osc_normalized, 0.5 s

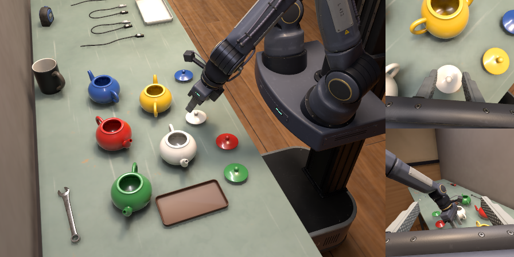R 313 -148 351, 51 85 -7, 86 -51 2, 110. L 459 40 64, 28 -36 -89, -79 -62 0, 44. Camera 724 883 815, -21 -69 -70, -95 31 -2

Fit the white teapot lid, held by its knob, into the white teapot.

[0.000, 0.000, 0.000, 0.000, 0.000, 0.000, -1.00, -0.008, 0.006, -0.060, 0.003, 0.002, 0.007, 0.30]
